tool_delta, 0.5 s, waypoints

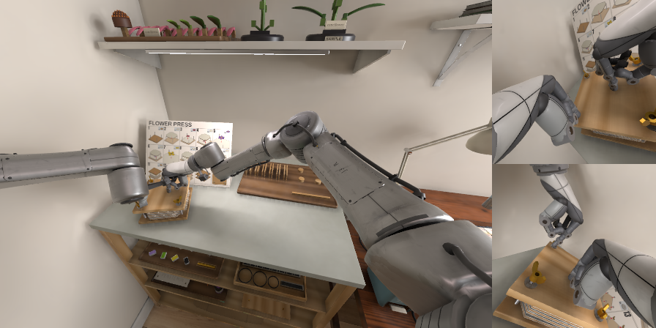R -300 475 520, -37 93 -2, -93 -37 -5, 0, tips 23 48 87, 18 55 135, 6 47 81, -11 43 71. L -370 464 437, -13 98 13, 67 18 -72, 0, tips 22 -48 87, 19 -51 134, 6 -47 80, -11 -43 71. Base. Head -17 34. Camera 558, 0 56 83, 100 0 0

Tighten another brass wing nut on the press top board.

R498507495501500500500t500500500i499506501m500500500r500500500 L500492491499500500500t500499500i502514494m500501500r500500500 B500500500
